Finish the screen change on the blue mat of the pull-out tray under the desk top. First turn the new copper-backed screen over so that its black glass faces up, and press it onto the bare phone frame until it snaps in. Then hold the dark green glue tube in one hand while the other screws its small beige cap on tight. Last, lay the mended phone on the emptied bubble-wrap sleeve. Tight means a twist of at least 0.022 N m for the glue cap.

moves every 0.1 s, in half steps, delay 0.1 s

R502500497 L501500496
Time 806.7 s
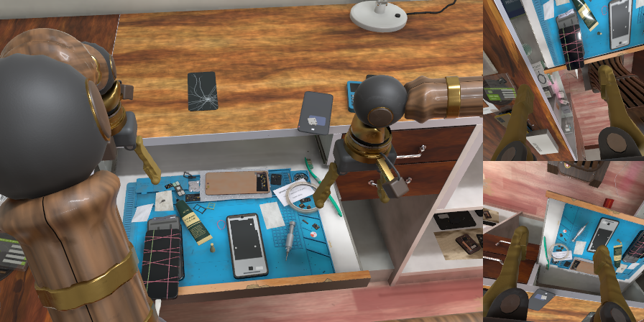C547 R545651368500600500400500492100e615580341 L447638369500600500600500508100e463548298

R501504496 L501504496
R500518497e487534511 L500518497e497540535
R500536497e489552509 L501534496e498556533
R500548497e489566509 L500548497e498572533
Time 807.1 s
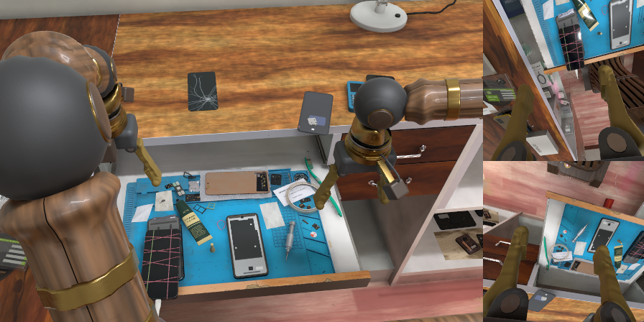C547 R545653368500600500400500492100e616581341 L447640369500600500600500508100e463548298

R500544497e489566509 L500544497e498570530
R501530496e490552510 L500530497e498556530
L501514496
hold
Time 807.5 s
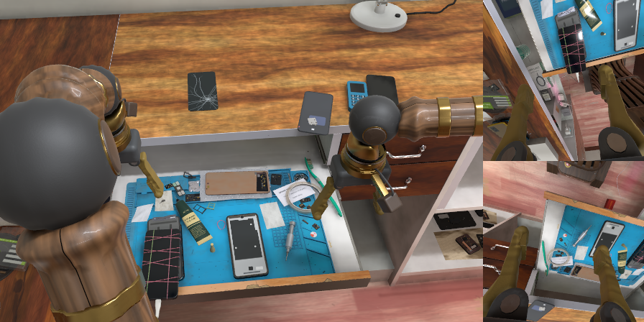C547 R545660368500600500400500492100e615589341 L447647369500600500600500508100e463556298

hold
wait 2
L515510506503504500500
L533522519507510497495
L559540538511518495500
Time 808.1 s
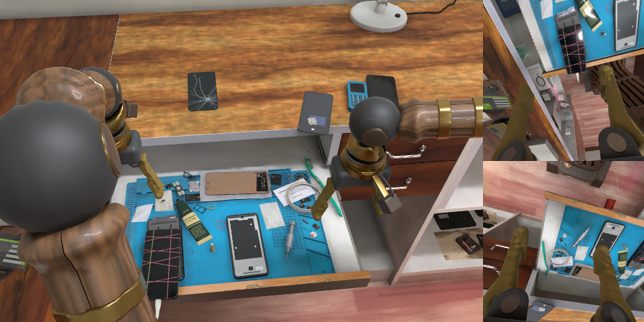C547 R545660368500600500400500492100e616590341 L447647369500600500600500508100e463557299

L579554552515524493495
L593564559517526493500
L599568564520528492496
L601570565522530494500
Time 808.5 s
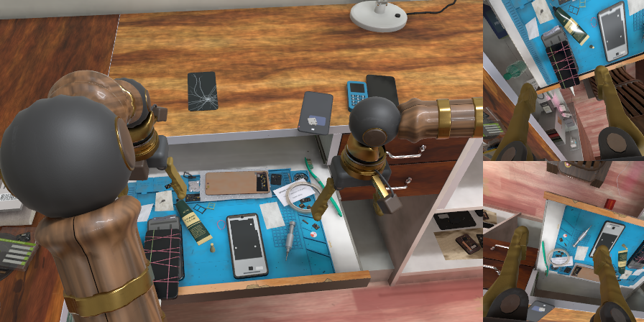C547 R545660368500600500400500492100e616590341 L459656377503600507600497495091e464560305

L603570566522530494496
L603570566521530495500
L603570566522530496496
L599570568522530496500
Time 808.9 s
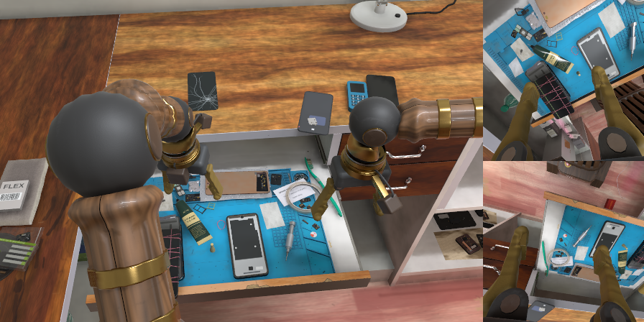C547 R545660368500600500400500492100e616590341 L476668388509598517597495478083e468567314

L591568568522528496500
L571566576522528496500
L548562581521526495500
L523560588520524497500
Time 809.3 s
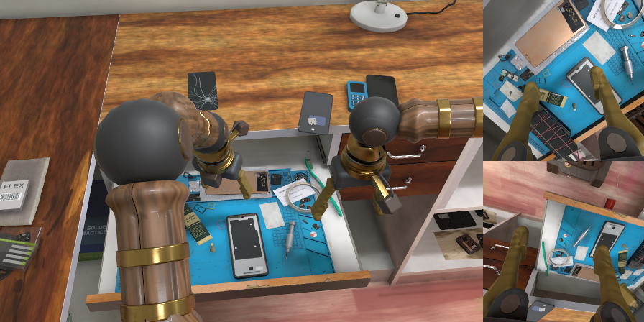C547 R545660368500600500400500492100e616590341 L492680400514596526592497461079e473578325

L505556590517520497500
L497546576514516498500
L494532557511512498500
L495516531
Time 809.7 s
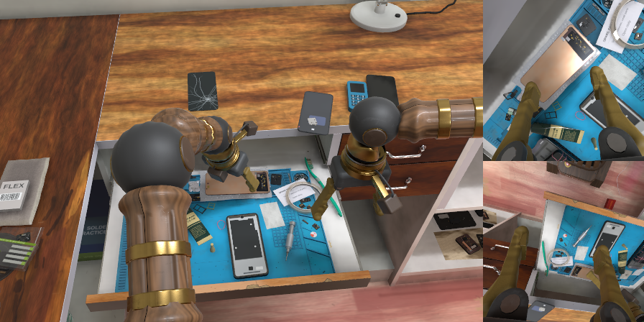C547 R545660368500600500400500492100e616590341 L495690415520593532586499450079e471593334

hold
L500500500503502500500
hold
hold
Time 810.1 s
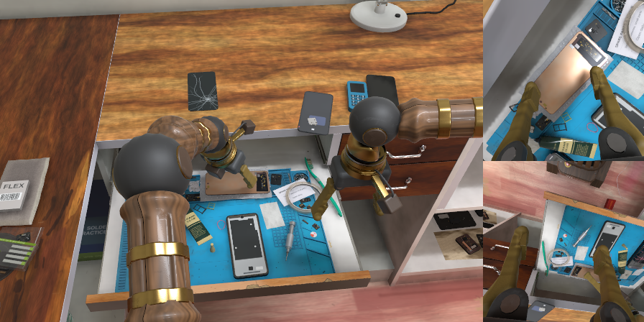C547 R545660368500600500400500492100e616590341 L494692420522591534585500447079e470598336

hold
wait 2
L499494494
hold
hold
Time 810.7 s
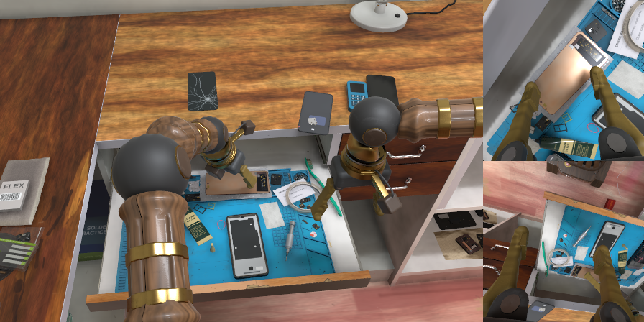C547 R545660368500600500400500492100e616590341 L494692420522591534584500446079e469598336

hold
L502498494
hold
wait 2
Le486546512
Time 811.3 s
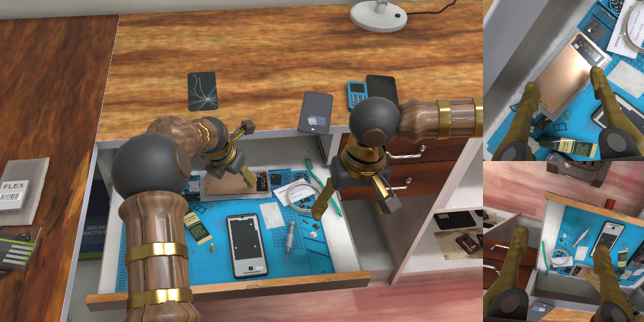C547 R545660368500600500400500492100e616590341 L494692420522591534584500447079e469598335

Le473554513
Le463558510
Le465562512
Le466564510
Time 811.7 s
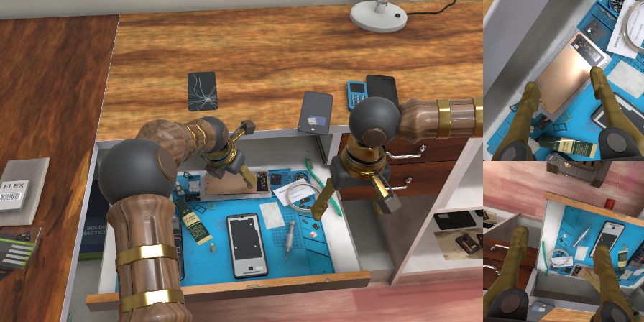C547 R545660368500600500400500492100e616590341 L495692420522591534584500446079e465600335

Le469566509
L499498494e471568509
Le474570509
L502504497e488572513
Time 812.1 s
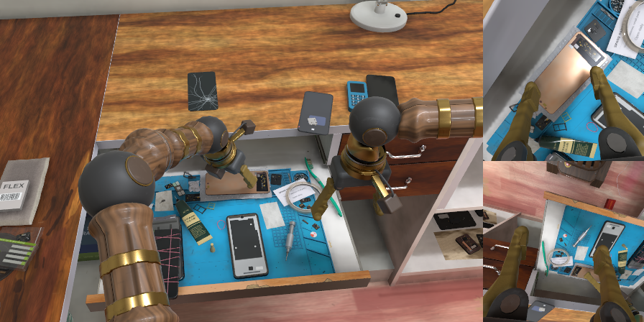C547 R545660368500600500400500492100e616590341 L495692420522591534584500447079e458605335

L506514502
L511526508
L515534511
L513534507500496503500
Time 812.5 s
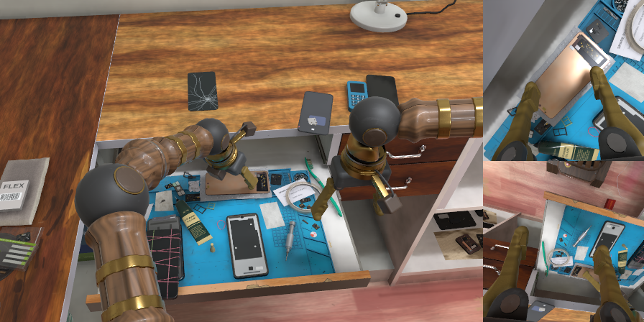C547 R545660368500600500400500492100e616590341 L495695421522591534585500447079e455611335

L509526501500490503500
L504516495499470502500
L500506490499450502500
L499506484499430502500
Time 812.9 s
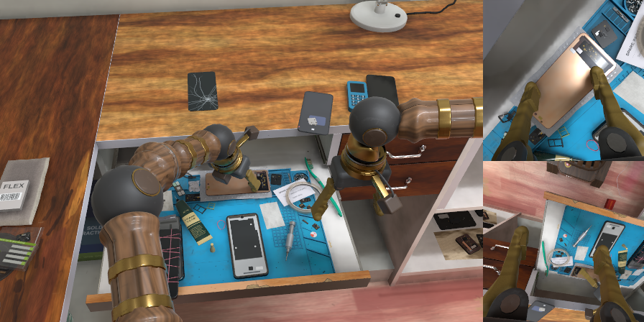C547 R545660368500600500400500492100e616590341 L497699422518592536589500455079e459614337

L498506482500420500500e574486514
L498506482502414501500e584494513
L496506482500410500500
L496506482499408502500
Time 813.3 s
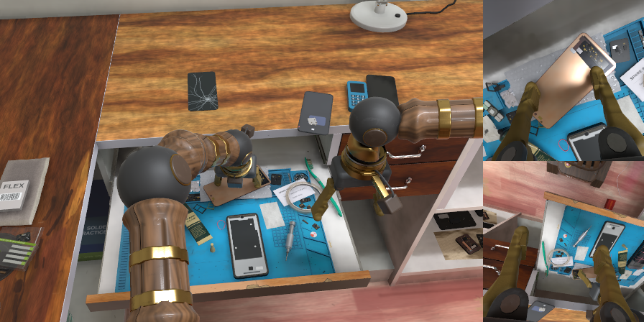C547 R545660368500600500400500492100e616590341 L496699421501592540600500498079e469606338

L496506482499408502500
L497506483500408500500
L498506482500410500500e560570516
L497506483499410502500e551586515
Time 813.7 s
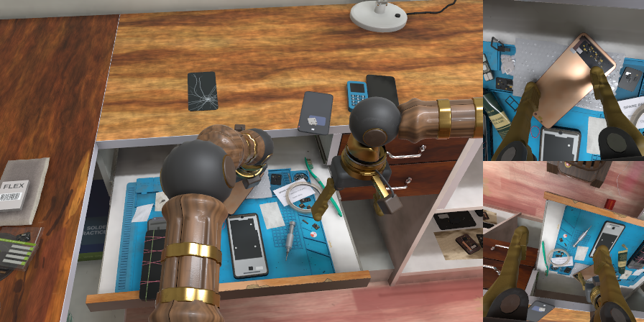C547 R545660368500600500400500492100e616590341 L495699419481592535587500549079e483604338

L497504480500414503500e547596517
L497502480500426503500
L498500482500446503500
L500490483497470500500
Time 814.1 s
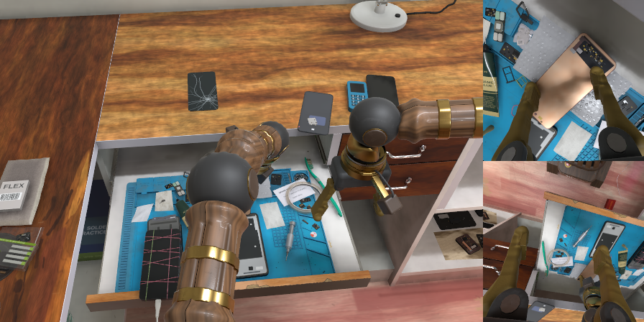C547 R545660368500600500400500492100e616590341 L494699418466591522556500583079e491610339

L499480484496494499500
L500474476485522494500
L502476467475550490503
L504484456466574483500
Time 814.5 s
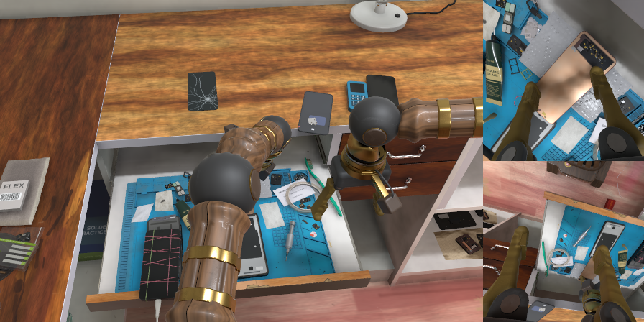C547 R545660368500600500400500492100e616590341 L495697416467593517555504584079e491611339

L506494450461590479500
L509496447461598475500
L509498447467600471500e423534504
L507496453475586472500e433538504
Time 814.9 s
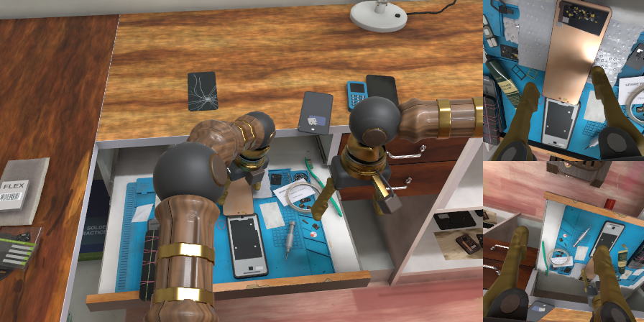C547 R545660368500600500400500492100e616590341 L496696408485599508589510544082e480605338

L504498461482568477503e452544505
L501498474491542486500e479544509
L502498484495522494500
hold
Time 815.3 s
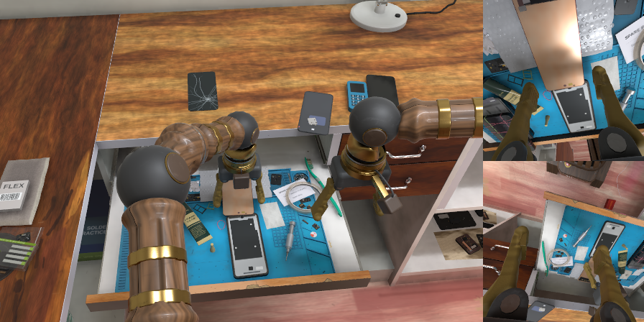C547 R545660368500600500400500492100e616590341 L496696403500600501600500508085e469605338

hold
hold
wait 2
L498506496
L497516498500502500500
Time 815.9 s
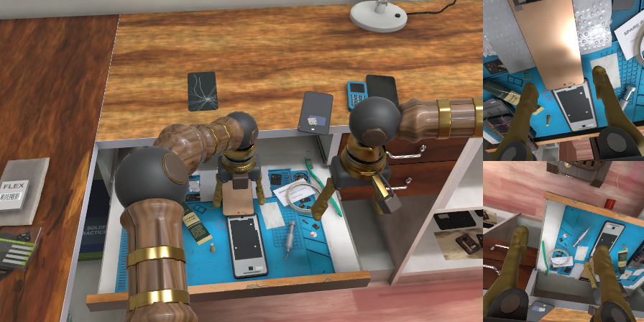C547 R545660368500600500400500492100e616590341 L497696403500600500600500506085e468606338

L497528498
L497532498500504500500
L498528496
L499522494
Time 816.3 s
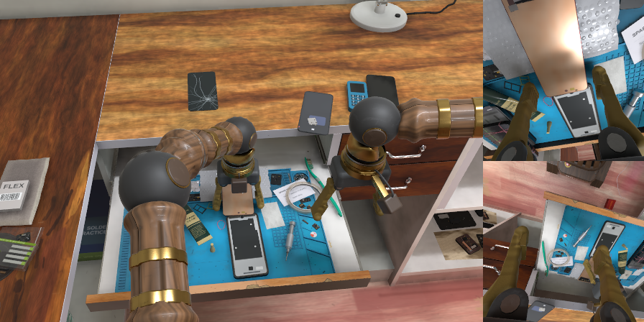C547 R545660368500600500400500492100e616590341 L496701403500600499600500504085e469609338

hold
hold
hold
L499500494502500501486
hold
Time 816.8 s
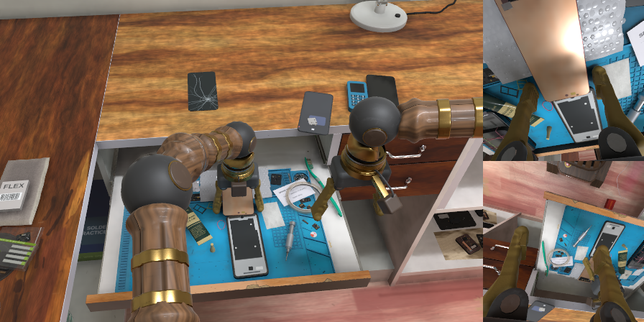C547 R545660368500600500400500492100e616590341 L496703403500600500600500504085e469611339

hold
hold
L502500494500500500495
hold
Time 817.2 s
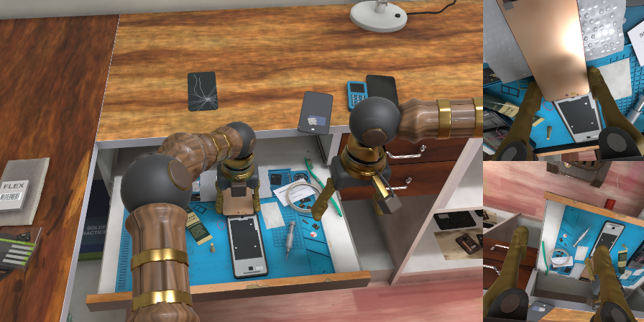C547 R545660368500600500400500492100e616590341 L496703403500600500600500504071e469610339

hold
hold
R491492509513504509492 L500492493
R481484523525510520472 L500480490
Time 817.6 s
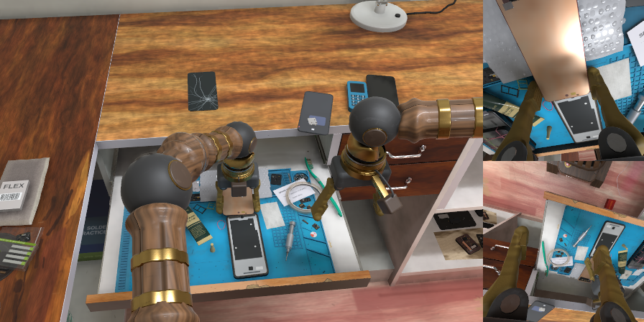C547 R545660368500600500400500492099e616590341 L496703403500600500600500504069e469610339

R467468543544518539500 L502456480
R458452556554522556473 L503432465
R448436559555522571500 L504410444
R444422554549518582467 L508398424501498498500e466428468
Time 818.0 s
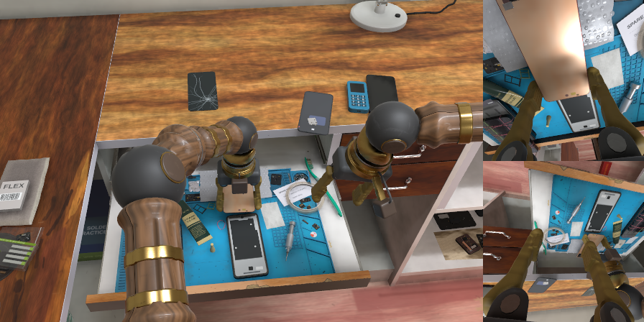C547 R540655376479594525402479499053e621587339 L496696400500600500600500504069e467605337

R441410541537512588500 L513392413501496491500
R443404525526502590486 L520394411504492484500
R445404508514490587500 L524398411506488475500
R450408491503480581500 L530402413507484470500
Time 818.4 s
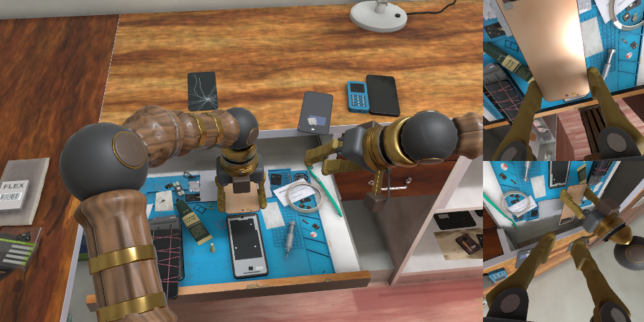C547 R530640383440566545424435496026e633590335 L498678387506600503600494507069e459588328

R453418473494468570500e533570512 L532404415506484467500
R458424462490460559500e520582520 L533404416507484466500
R468434459486454544500e508610530 L533404416507484466500
R477444454485450528500 L533402416506482465500
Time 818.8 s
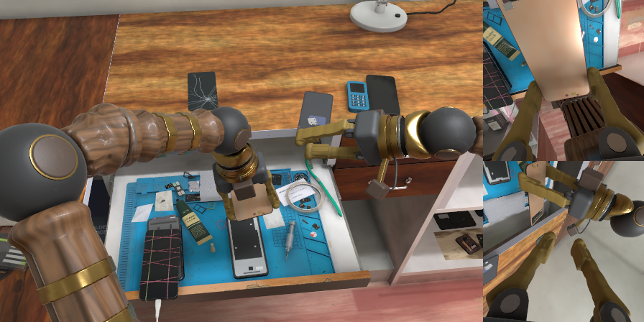C547 R522627380413539530456411488026e641600335 L504662373523597509596476515069e448576314

R490460446483444510500 L533402416506484465500
R500474438481440492500 L533402416504484464500e439498437
R510488438483440473500e438544539 L533404416503486465500e443506439
R515498442485446460500 L532410422502486467500e448510445
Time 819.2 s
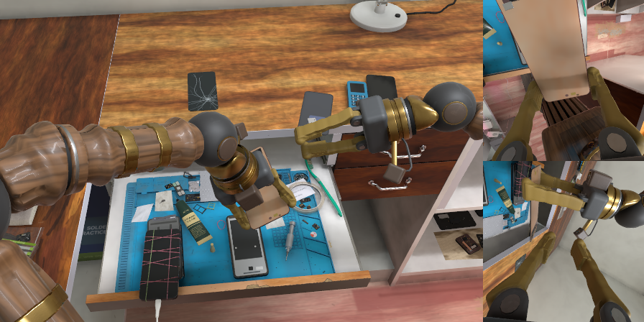C547 R521621372407537498464408486026e640616340 L509646359541590515587456523069e437570299

R508512451489458457500 L526428437503490472500e462512463
R496518460492472463500 L517448456501492481500e476512482
R484524471 L509470474501496488500
R480522480498494489500
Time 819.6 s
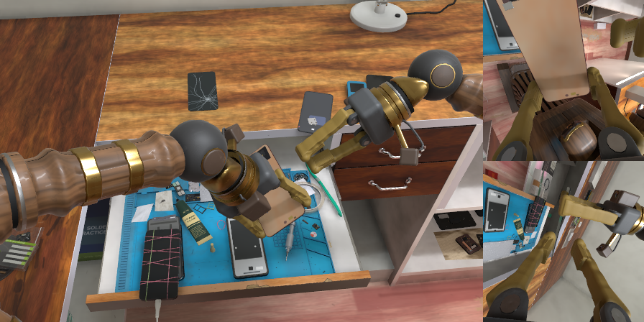C547 R521623365421555474448417481026e631613344 L513635349553583519578444528069e429570287

R485514489
L502498497
R498502496
hold
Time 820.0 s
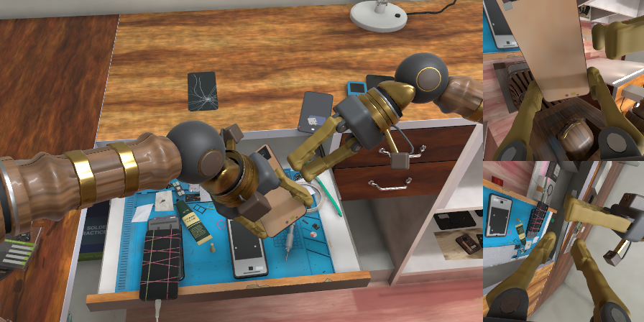C547 R519625363423557472446418481026e628613345 L513634349554582520577442528069e428571286

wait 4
R499496494
hold
hold
R501498496
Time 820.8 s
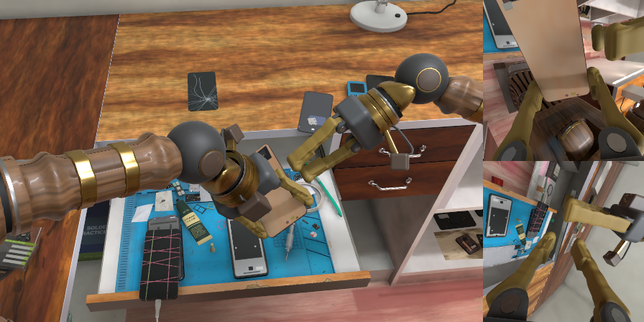C547 R519625363423557472446418481026e628613345 L513634349554582520577442528069e428571286

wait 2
R490506493501500498500
R479516488500500497500
R461530482499502494500
R452538478497504493492
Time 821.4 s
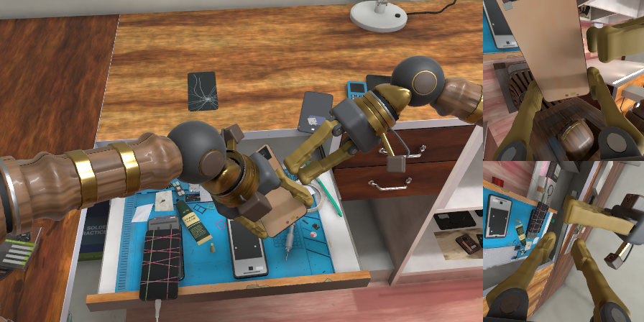C547 R517626362423558472445418481026e627613346 L513634349554582520577443528069e428571286

R454536479
R464528482500502497483
R478516489
R490506493
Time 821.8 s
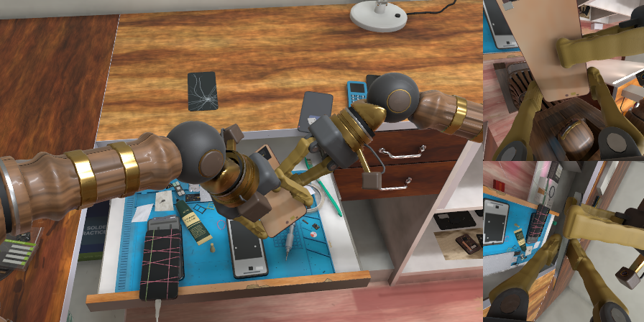C547 R510632359424559473443420483003e622613347 L513634348554582519577443528069e428571286

hold
R500500497500500500495
hold
hold
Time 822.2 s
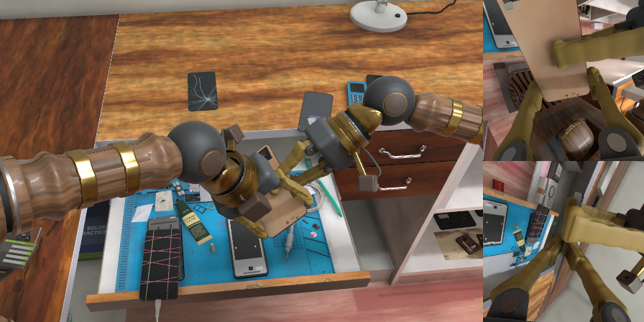C547 R509633359424559473443420483001e621613348 L513634349554582519577443528069e428571286

hold
R502498497 L501496496502500501510
hold
hold
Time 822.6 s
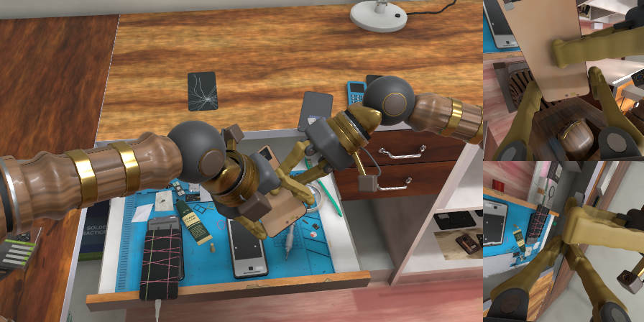C547 R509633359424560473443420483000e621613348 L513634349554582519577443528079e428571286

hold
L498498496500500500521
R500498497498502499500 L496494495
R500498497494506498500 L492488494
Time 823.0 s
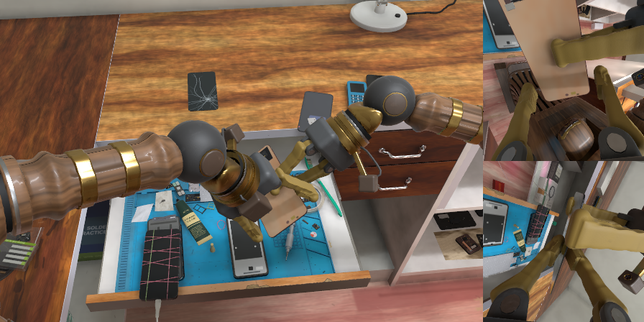C547 R509633359424559473443420483000e621613348 L513634348554582519577443528098e428571286

R498498496479518492500 L484474491
R499498494461532486500 L477462488
R501496496435550478500 L473456486
R501498496417564472500 L475460487
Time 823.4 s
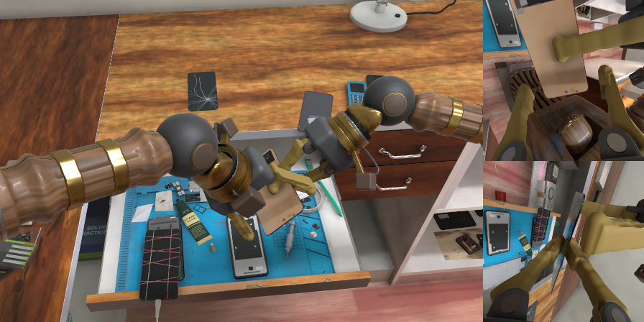C547 R509633359424559473438422502000e621612347 L510630348554582519577443528100e426572283

R500496497406574467500 L483474490
R500498497400576465500e488470496 L492486494
R500496497398576464500 L498494496
R500498497398576464500e488488499
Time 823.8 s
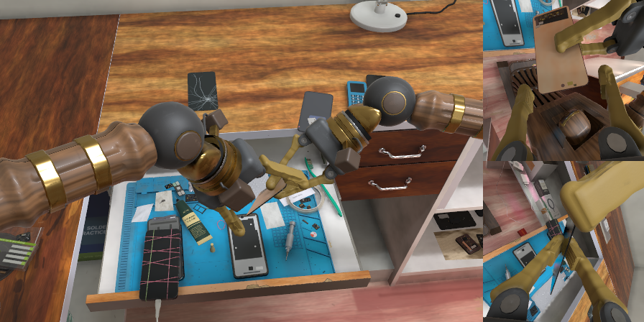C547 R509633359424558472440452564000e622606346 L507626346554582519577443528100e424573280

R500498497400576465500e489506505
R501498496400578465500e489518509
R501498496398578464500e489518509
R501498496399576462500e487516508 L502504497
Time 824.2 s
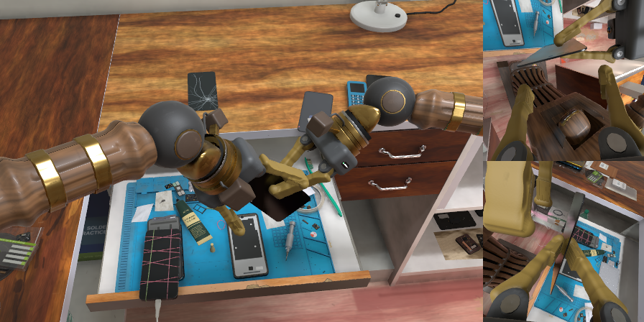C547 R509633359423557472474512596000e622603345 L508626347554582519577443528100e424573280

R500498497399576462500e487516508 L508514499
R500498497399576462500e487516508 L516524502
R501498496399576462500e487516508 L524534505
R501500496402572464500e487516508 L527538507
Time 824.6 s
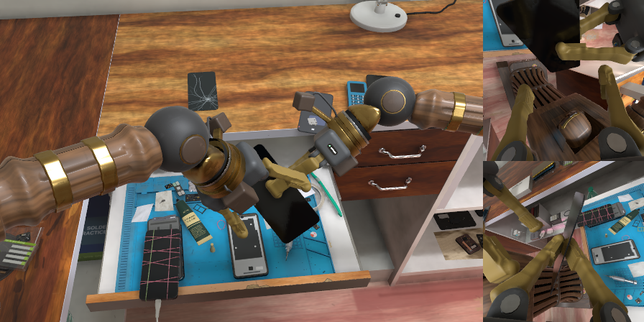C547 R509633359423558472522565573000e622603345 L509628347554582519577443528100e425572281

R501498496418560470500e487516508 L524532505
R500498497438546477500e489522509 L518524503
R500498497463528486500
hold
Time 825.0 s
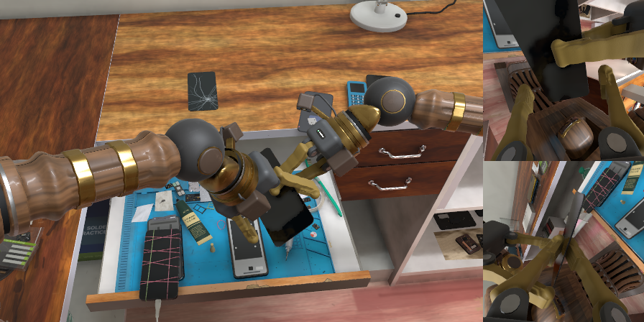C547 R509633359423557472552582525000e622603345 L513634348554582519577443528100e428571285

hold
R501498496
hold
hold
L501498498500500500493
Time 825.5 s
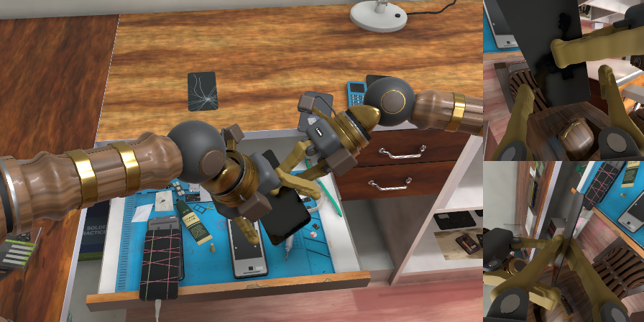C547 R509633359423557472554582519000e622603345 L513634348554582519577443528100e428571286

L501498498500500500488
L502500497
hold
L501500496502500501486
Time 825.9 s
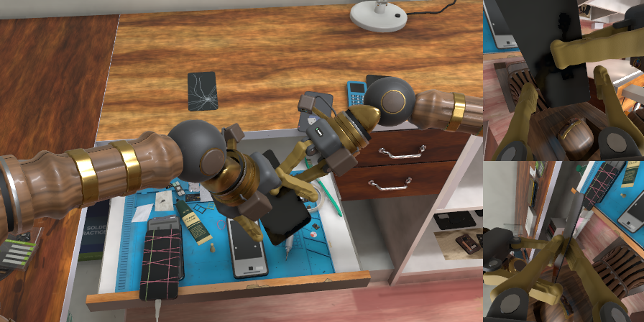C547 R509633359423557472554582519000e622603345 L513634349554582519577443528088e428571286

hold
hold
hold
L500498497500500500492
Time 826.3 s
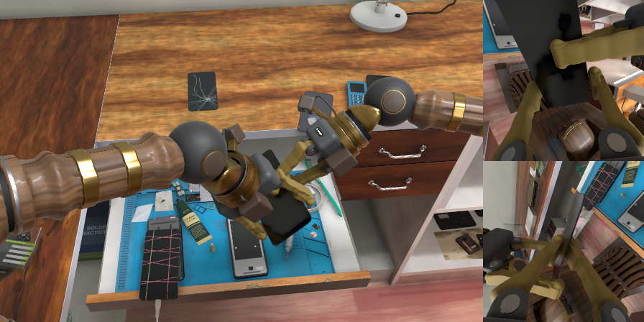C547 R509633359423557472554582519000e622603345 L513635349553582520577443527074e429570286

hold
hold
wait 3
R501498496500500500510
hold
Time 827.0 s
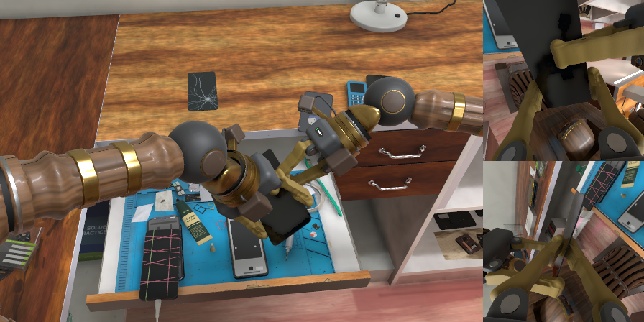C547 R509633359423557472554582519000e622603345 L513635349553582519578443527069e429570286

R501498496500500500518
hold
hold
hold
